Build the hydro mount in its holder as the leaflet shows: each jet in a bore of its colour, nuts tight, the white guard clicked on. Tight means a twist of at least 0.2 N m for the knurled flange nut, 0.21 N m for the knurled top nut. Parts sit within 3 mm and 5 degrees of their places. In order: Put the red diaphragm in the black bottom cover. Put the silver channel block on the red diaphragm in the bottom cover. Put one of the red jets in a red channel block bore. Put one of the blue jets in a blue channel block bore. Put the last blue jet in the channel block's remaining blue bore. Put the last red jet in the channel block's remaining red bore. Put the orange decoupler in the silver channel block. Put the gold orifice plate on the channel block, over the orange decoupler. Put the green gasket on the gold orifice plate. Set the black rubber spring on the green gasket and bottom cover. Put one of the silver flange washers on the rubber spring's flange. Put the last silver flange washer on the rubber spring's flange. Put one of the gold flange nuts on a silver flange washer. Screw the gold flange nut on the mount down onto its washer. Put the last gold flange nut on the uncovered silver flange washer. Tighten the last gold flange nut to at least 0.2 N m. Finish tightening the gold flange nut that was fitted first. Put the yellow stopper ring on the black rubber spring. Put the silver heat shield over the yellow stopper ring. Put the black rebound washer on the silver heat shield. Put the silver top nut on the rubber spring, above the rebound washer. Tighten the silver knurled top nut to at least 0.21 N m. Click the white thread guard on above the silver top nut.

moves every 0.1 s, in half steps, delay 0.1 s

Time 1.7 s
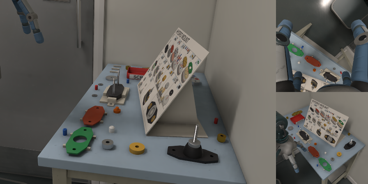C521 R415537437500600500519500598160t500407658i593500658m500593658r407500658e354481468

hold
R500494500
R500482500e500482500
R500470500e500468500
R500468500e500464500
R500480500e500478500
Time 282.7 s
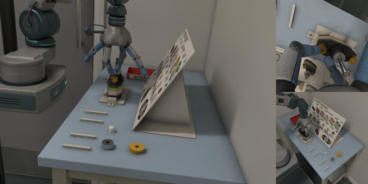C521 R483574492500600500546500589015t500483655i622500640m500518655r379500640e422477513

Rt500504499i498500502m500494498r502500502
R500504500t500499501i501500499m500502501r499500499
R501514501m500503502
R501520501
R500518500
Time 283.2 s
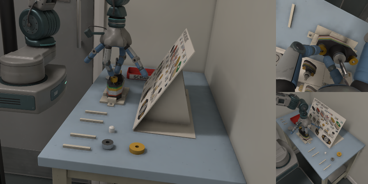C521 R484576493500600500546500589017t500482657i623500639m500518657r377500639e423477513

R499512499t500499500
hold
R500502500
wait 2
R500502500t500505500m500495500
R500504500500506497500
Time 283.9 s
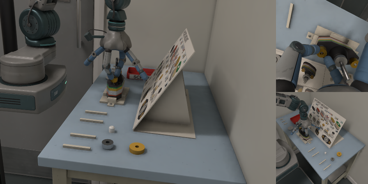C521 R483578493500600500546500589020t500481657i624500638m500519657r376500638e424477512

R500504500499544499500t500501500m500495500
R500504500500584500500t500503498i499500501m500495497r501500501
R503504500501604501500t500505497i497500503m500492495r503500503
R500504500500610500500i496500504r504500504
R500504500500610500500t500505498i495500505m500493497r505500505
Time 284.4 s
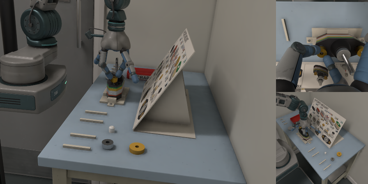C521 R484579493500600500582500557014t500483657i623500639m500516657r377500639e424477513

R500504500500610500500t500504498i493500505m500495498r507500505
R501504501501608499500t500504498i493500505m500494497r507500505
R500504500501608499500t500504498i494500505m500493496r506500505
R500504500500610500500t500504498i493500505m500492496r507500505
R500504500501610501500t500505498i493500505m500491495r507500505
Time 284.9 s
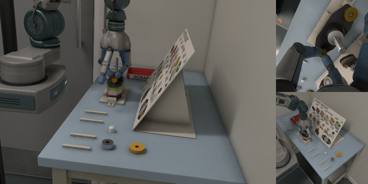C521 R484578492500600499588499453006t500487655i614500647m500512655r386500647e425476513

R500504500501610499500t500506498m500490495
R500504500501602499500i496500503r504500503
R501502501500566500500t500503499i502500499m500494497r498500499
R501500501500518500500t500497501i510500492m500501500r490500493
R501498501500460500500t500493502i510500493m500506502
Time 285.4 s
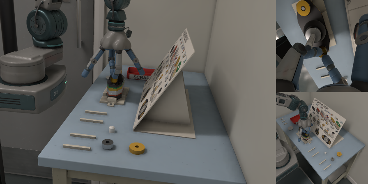C521 R483578492500600500530500404006t500488655i609500650m500512655r391500650e425476513

R500500500500416500500t500492502i514500489m500508502r486500489
R500500500500396500500e496506496
R500500500500392500500t500498500m500503501r495500495
R497500500500390500500r497500497
R501500499500392500500t500501500r499500499
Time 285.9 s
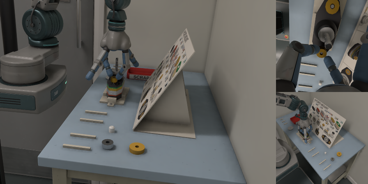C521 R483578493500600500589500454021t500480657i624500639m500520657r377500639e424477513

R501500499500392500500
R500498500500392500500
R500500500500392500500
R501500501500392500500t500505500m500495500
R500500500499392499500
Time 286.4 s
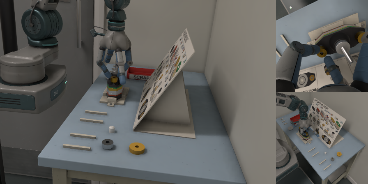C521 R484578492500600500587500549020t500481657i624500638m500519657r376500638e425477513

R500500500499400499500t500505500m500495500e496506496
R500504500500436500500t500498500m500495500
R500506500500482500500m500495500
R501508499499540501500m500495500
R500506497499586501500m500495500
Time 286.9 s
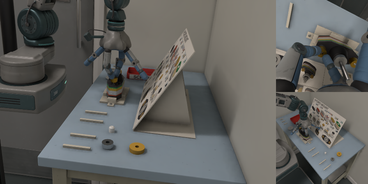C521 R484578493501600500549499587010t500483657i624500638m500512658r376500638e424477512

R500506497500608500500m500494500
R499506496500612500500t500501500m500497499
R497508497501612501500t500505498i499500501m500492496r502500502
R496508496501612501500t500509496i496500504m500487492r506500506
R496508499500612503500t500511495i493500506m500483490
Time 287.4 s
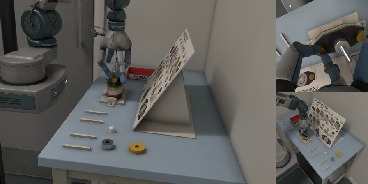C521 R484578493501600500599499511006t500484657i624500638m500509658r377500639e424477513

R494508500500612503500t500509496i493500506r507500506
R494506500501612501500i493500506r507500506
R496506501501612501500i493500505r507500505
R496506501501610501500i493500505r506500504
R497506503501602501500
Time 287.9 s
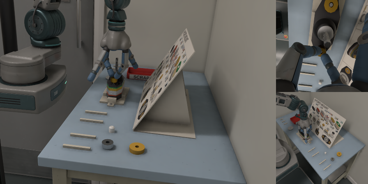C521 R484578492501600499563499423005t500485657i613500647m500509657r388500648e425476513

R497504503501566501500t500506497i501500499m500491494r498500499
R499502504501520501500t500500499i509500493m500502498r491500493
R499502504501462501500t500496501i511500491m500509500r489500491
R499502504501418501500t500495501i511500491m500510500
R499500501500396500500m500510501r494500495e496506496
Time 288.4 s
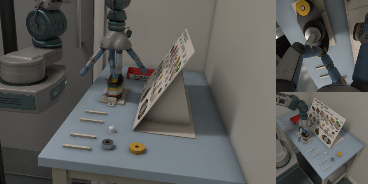C521 R484578493500600500549500413011t500483657i619500642m500513656r381500643e425476513

R499500499500392500500m500508501r496500496
R497500500500392500500m500503501
R503500500500392500500m500499500
R503500500500392500500m500498500
R499500499500392500500
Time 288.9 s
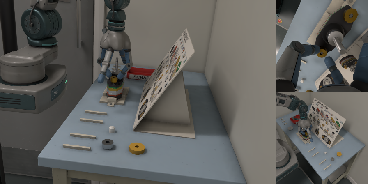C521 R484578493500600500598500482022t500481657i624500638m500522657r376500638e424477513

R499500499500392500500m500499500
R501500499500392500500
R500500500500392500500
R500500500500400500500e494506497
R500500500499436499500
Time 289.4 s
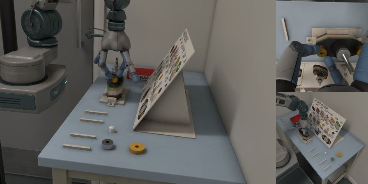C521 R484578492500600501569499572020t500481657i624500638m500520657r376500638e425477512

R499500501499476499500
R500500500
hold
hold
R500504500499500501500t500504500m500495500
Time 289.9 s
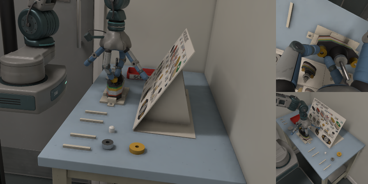C521 R484578493501600500546499589020t500481657i624500638m500520657r376500638e424478512

R501506499499508501500
R501504499500544500500t500504500m500495500
R500502500500584500500t500501499m500497498
R500504500500604500500t500504497i497500502m500492495r502500502
R500504500500610500500i495500504r504500504
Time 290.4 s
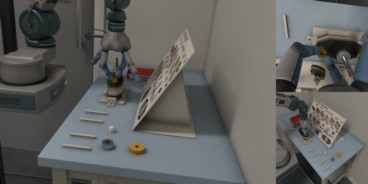C521 R484579492500600499583500556015t500483657i624500638m500517657r376500638e425477512

R500502500500610500500t500505498i493500506m500492497r505500504
R500502500503610500500r504500504
R500504500503610500500t500504499i494500505m500494498r504500504
R500504500500610500500t500504499i493500505m500493497r507500505
R500504500500610500500t500505498i493500505m500492496r505500504
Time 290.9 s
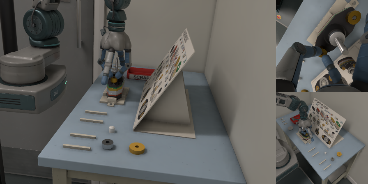C521 R484579492500600500592500462007t500486656i615500646m500512656r383500645e425477513

R500504500500610500500i493500505m500491495r505500504
R500504500500608500500t500506497i493500505m500490494r506500504
R501504501500602500500i494500504r505500503
R501502501501566499500t500504498i501500499m500493496r499500499
R500500500501518499500t500498501i510500493m500501500r490500493
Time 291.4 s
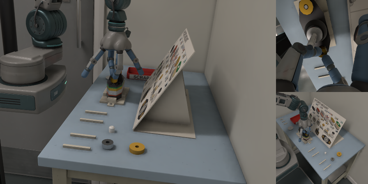C521 R483579492500600500531500405007t500486656i606500652m500513656r390500650e425476513

R501498501500460500500t500494502i513500491m500506502r487500490
R501500501500416500500i513500490m500507502r489500491
R500500500500396500500t500494502i510500492r493500494
R499500499500392500500t500498501e496504496
R500500500500392500500
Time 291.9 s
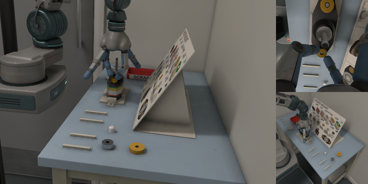C521 R484579492500600500584500445020t500480658i623500640m500519657r377500639e425477513

R497500500500392500500t500501500
R501500499500392500500
R503500500500392500500
R500500500500392500500
R500500500500392500500t500506500m500495500
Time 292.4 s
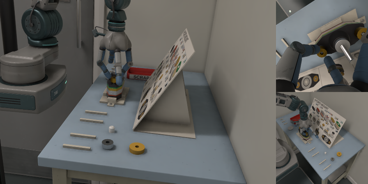C521 R484579492500600500592500540020t500481658i624500639m500520658r376500638e425477512

R500500500500392500500
R500500500499398499500t500504500m500495500e494506497
R501502501499436499500t500503499m500499500
R500506500500484500500t500507497i499500501m500493497r501500501
R503508500500540500500t500510495i496500503m500489494r504500504
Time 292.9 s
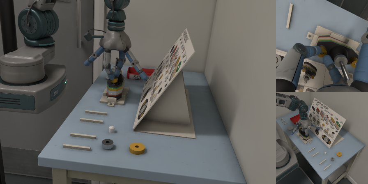C521 R483578492500600500546500589012t500485658i624500639m500516658r376500638e424477512

R501506501500584500500i493500506m500488494r507500506
R501506501500606500500t500508496i493500506m500489494r507500506
R501506501500612500500t500509496i493500505m500488494r507500506
R501506501500612500500t500510495i493500505m500487493r507500505
R501506501501610501500i493500505r506500505
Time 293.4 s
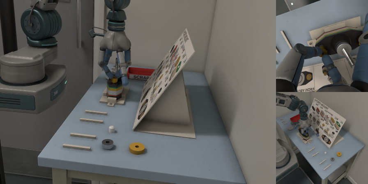C521 R484578492500600499595500530006t500488657i615500646m500513656r385500646e425477513

R501506501503610500500i493500505r505500504
R501506501501612499500i493500505r506500504
R501506501500612500500i493500504r502500502
R501506501500610500500
R501506501500610500500i498500501r501500500
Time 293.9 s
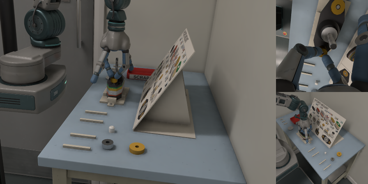C521 R483578492500600500571500430006t500488657i604500653m500513656r391500651e425476513

R501506501500604500500i499500501r501500500
R503504500500568500500t500506496i505500497m500491495r496500497
R503502500501520499500t500498499i512500492m500500499r488500491
R503500500501462499500t500494500i515500489m500506501r486500490
R500500500500418500500t500493501i513500491m500507501r488500490
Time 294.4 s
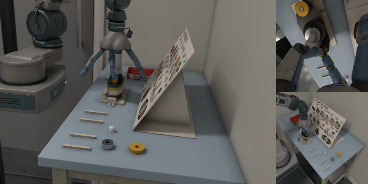C521 R484579492500600500541500409009t500486656i613500647m500514656r383500644e426476513

R500500500500396500500i511500491e494506497
R500500500500392500500m500503501
R497500500500390500500
R501500499500392500500
R501502499500392500500
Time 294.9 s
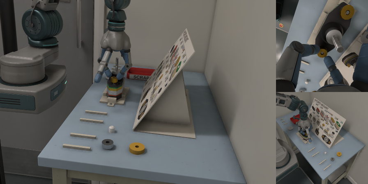C521 R484579492500600500596500473020t500480657i623500639m500520658r376500639e425477513

R500500500500392500500
R500500500500392500500
R500500500500392500500
R500500500500392500500
R500500500500400500500
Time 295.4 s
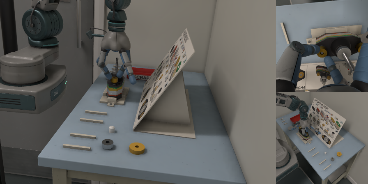C521 R484579492500600500569500572021t500480657i624500638m500520658r376500638e425477513

R500500500499436499500e493504496
R500500500499476499500
hold
hold
hold
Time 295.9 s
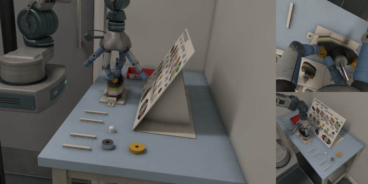C521 R484579492500600500546500589021t500480657i624500638m500520658r376500638e424478512

R500502500t500505500m500495500
R501504499500508500500
R501504499501544501500t500505500m500494500
R500504500500584500500t500502499m500496498
R501504501500604500500t500504497i498500502m500491495r502500502
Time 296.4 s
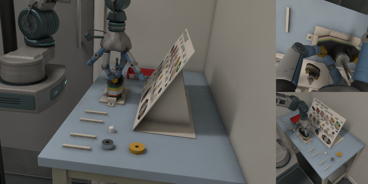C521 R484579492500600500570500571015t500483658i624500638m500517659r376500638e425477512

R501504501500610500500i496500503m500492495r504500503
R500504500501610501500t500505497i495500504r505500504
R500504500501610501500t500505498i495500504m500494497r505500504
R500504500500610500500i493500505m500494498r507500505
R499504501501610499500t500505498i493500505m500493497r507500505
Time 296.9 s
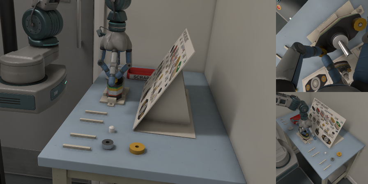C521 R484579492500600500598500480007t500486656i617500644m500512655r383500644e426477513

R500504503501608499500t500506498i493500505m500492496r507500505
R501504501500608500500t500506497i493500505m500491495r507500505
R501504501500610500500t500507496i493500505m500489494r507500505
R501504501501602499500i494500504r506500504
R501502501501566499500t500504498i501500499m500493496r499500499
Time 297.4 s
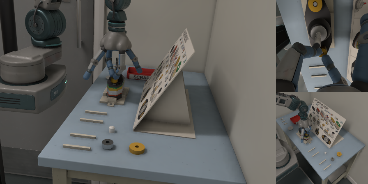C521 R484579492500600500539500408007t500486656i607500651m500512655r393500651e426476513

R503500503500518500500t500499500i511500492m500501500r489500492
R503500503500460500500t500495502i515500489m500507502r486500490
R501500501501416499500t500494502i514500489m500508502r488500491e497506497
R499500499501396501500t500494502r491500493
R499498499500392500500t500497501
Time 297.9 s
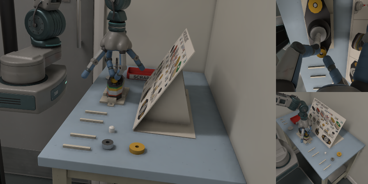C521 R484579492500600500571500430019t500481657i622500640m500519657r379500641e425477513

R503500500500392500500t500499500
R500500500500392500500t500501500
R500500500500392500500
R500500500500392500500m500499500
R500500500500392500500
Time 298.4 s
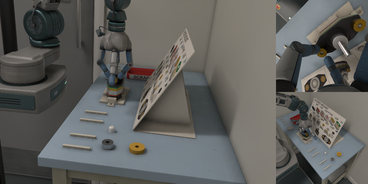C521 R484579492500600501598500521020t500481658i624500638m500520657r376500638e425477513

R500500500500392500500t500506500m500495500e496506496
R500500500500392500500m500495500
R500500500499398499500t500501500m500495500
R503504500499436499500t500502499m500498499
R503508500499484501500t500506497i499500502m500493496r501500501
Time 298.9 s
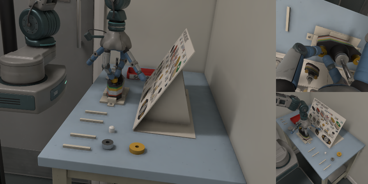C521 R484579492500600500547500588011t500485658i624500638m500515657r376500638e425477512

R500506500499540501500t500510496i496500504m500488494r505500504
R500506500500584500500t500511495i493500506m500486493r507500506
R500506500500606500500i493500506r507500506
R500506500500612500500i493500505r507500505
R501506501500612500500i493500505r507500505
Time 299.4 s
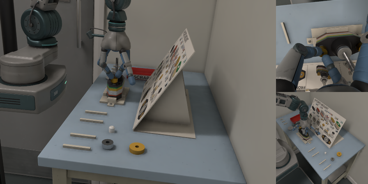C521 R484579492500600500592500539006t500487657i616500645m500513656r384500645e425477512

R501506501500612500500i493500505r507500505
R501506501501610499500i493500505r507500505
R501506501501610499500i493500505r507500505
R501506501500610500500i493500504r507500504
R503506503500612500500
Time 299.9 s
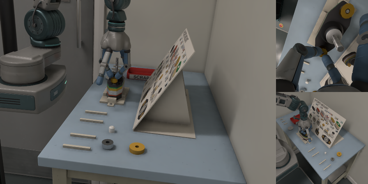C521 R484579492500600500583500445006t500487657i606500652m500513656r394500652e426477513

R503506503501612499500
R504506501501604499500i497500502r502500501
R504504501500566500500t500505497i504500498m500492495r496500498
R504502501500520500500t500499499i514500491m500500499r486500491
R503500500501462499500t500494501i515500490m500506501r481500486
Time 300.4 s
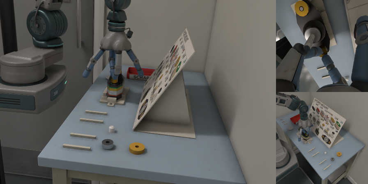C521 R484579492499600500531500405007t500487656i607500651m500513656r393500651e426476513

R503500500501416499500t500493501i513500491m500507501r484500488
R500500500500396500500i510500492m500506502r490500492e494504497
R500500500500392500500i507500494
R497500500500392500500
R501500499499392499500
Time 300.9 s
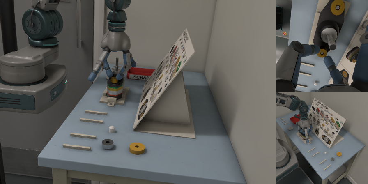C521 R484579492500600500593500463020t500480657i623500639m500519658r376500638e425477512

R500500500500392500500
R499500501500392500500i501500499
R500500500500392500500
R501500499500392500500
R500500500500392500500e496506496
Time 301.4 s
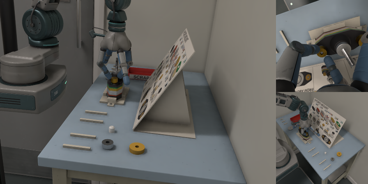C521 R484579492500600500582500557020t500480657i624500638m500520658r376500638e425477512

R500500500500400500500
R499500501499436499500
R500500500499476499500
hold
hold
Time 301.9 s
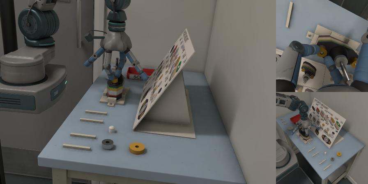C521 R484579492500600500546500589020t500480657i624500638m500520658r376500638e424478512

hold
R503504500t500505500m500494500
R501506499499506501500
R500504500499544501500t500505500m500494500
R500502500500584500500t500502498m500495497
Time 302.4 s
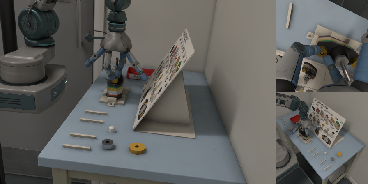C521 R484579492500600499556501583015t500483658i624500638m500517659r376500638e425478512

R500504500500606500500t500504497i498500502m500491495r502500502
R500504500501610501500i496500504r504500504
R500502500500610500500t500505498i495500504m500491496r505500504
R499504499500610500500i496500504r505500504
R499504501501610499500t500504499i496500504m500494498r504500504
